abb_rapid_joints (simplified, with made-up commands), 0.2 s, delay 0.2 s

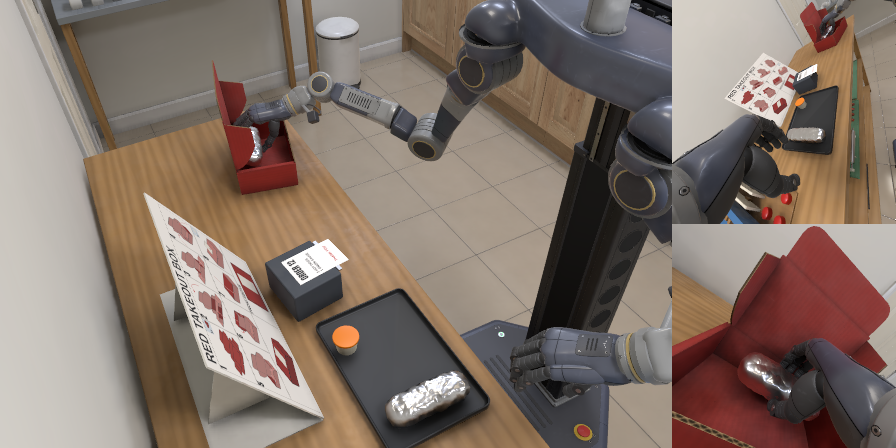R joints 76 34 -27 72 61 -51 -50, 500 -609 61, 49 -11 -86, 84 -19 50, 49, tips 15 13 124, 21 77 125, 4 77 125, -12 75 122, -27 74 109. L joints 99 60 -60 108 105 -92 -45, 353 343 193, 13 -16 -98, -62 76 -20, 50, tips 15 -15 125, 21 -79 125, 4 -80 125, -12 -80 122, -27 -82 109. Torso joints 586. Base. Camera 768 651 916, -27 -69 -67, -91 41 -6
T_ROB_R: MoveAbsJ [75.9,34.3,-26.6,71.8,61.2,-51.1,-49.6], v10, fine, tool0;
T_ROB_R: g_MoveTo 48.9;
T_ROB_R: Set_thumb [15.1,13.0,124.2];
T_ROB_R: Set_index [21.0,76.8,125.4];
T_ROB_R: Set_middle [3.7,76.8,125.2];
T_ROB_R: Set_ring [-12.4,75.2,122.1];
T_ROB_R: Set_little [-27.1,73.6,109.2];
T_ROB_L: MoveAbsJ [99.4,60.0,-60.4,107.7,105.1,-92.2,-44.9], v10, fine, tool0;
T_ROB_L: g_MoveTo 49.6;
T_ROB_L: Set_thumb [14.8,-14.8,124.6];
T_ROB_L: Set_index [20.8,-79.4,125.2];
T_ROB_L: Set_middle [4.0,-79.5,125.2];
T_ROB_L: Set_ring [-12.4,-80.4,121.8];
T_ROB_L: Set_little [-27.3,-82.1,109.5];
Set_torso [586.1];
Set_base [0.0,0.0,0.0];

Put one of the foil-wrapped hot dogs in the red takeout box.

T_ROB_R: MoveAbsJ [74.8,33.2,-25.7,66.0,67.4,-46.7,-58.8], v150, fine, tool0;
T_ROB_R: g_MoveTo 34.1;
T_ROB_R: Set_thumb [14.6,28.1,122.3];
T_ROB_R: Set_index [20.8,67.5,124.4];
T_ROB_R: Set_middle [3.8,72.7,124.3];
T_ROB_R: Set_ring [-12.8,72.3,121.1];
T_ROB_R: Set_little [-27.1,73.5,109.2];
T_ROB_L: MoveAbsJ [99.4,59.9,-60.5,107.7,105.0,-92.2,-44.9], v10, fine, tool0;
T_ROB_L: g_MoveTo 49.9;
T_ROB_L: Set_thumb [14.9,-14.6,124.7];
T_ROB_L: Set_index [21.6,-79.4,125.7];
T_ROB_L: Set_middle [4.0,-78.8,125.3];
T_ROB_L: Set_ring [-12.4,-80.6,121.7];
T_ROB_L: Set_little [-27.4,-82.6,109.4];
Set_base [0.0,-0.1,0.0];
